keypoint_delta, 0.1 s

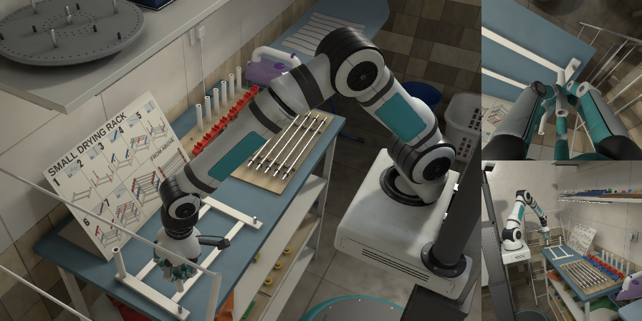R -149 925 653, -11 99 2, -84 -9 -53, 11, tips 0 -13 146, 13 -4 146, 9 11 146, -8 11 147, -13 -5 146. Base. Camera 1921, 0 67 75, 100 0 0

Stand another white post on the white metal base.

R499509471491500492510502504t500517490i477505485m482482483r516478481l518510487 B500500500
